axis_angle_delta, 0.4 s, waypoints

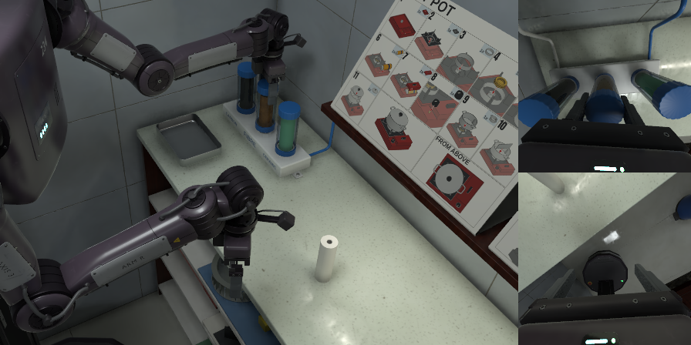R 442 -29 175, 0 0 -100, 0 -100 0, 110. L 514 581 163, 0 0 -100, 34 -94 0, 57. Base. Camera 437 -746 1082, 4 74 -67, 100 -1 5

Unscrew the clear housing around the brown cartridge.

right position: 0.0 0.0 0.0; rotation: 0.87 -0.50 -0.05 0.1
left position: 0.1 0.0 0.1; rotation: -0.01 0.00 1.00 51.2; gripper: 4.7
